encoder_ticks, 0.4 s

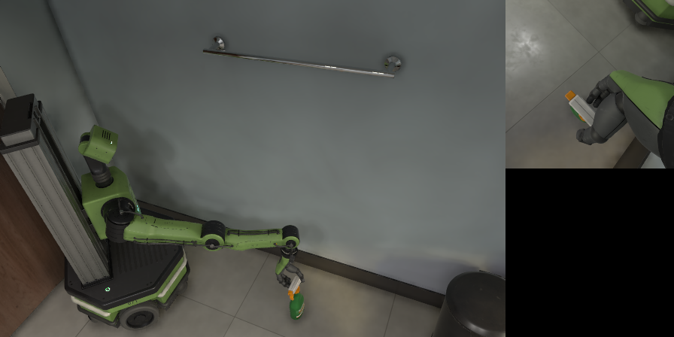R joints 69 20 19 -96 -168, 634 -427 225, 39 -38 -84, -77 37 -52, 52, tips 15 14 124, 21 81 126, 4 81 125, -12 81 122. Torso joints 17. Camera 299 -1367 1684, 18 74 -65, 94 -32 -11
2835,2274,2264,956,140,52,15,14,124,21,81,126,4,81,125,-12,81,122,17

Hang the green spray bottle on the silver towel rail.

2858,2274,2183,1019,138,30,15,21,124,21,75,126,4,78,125,-12,77,122,17
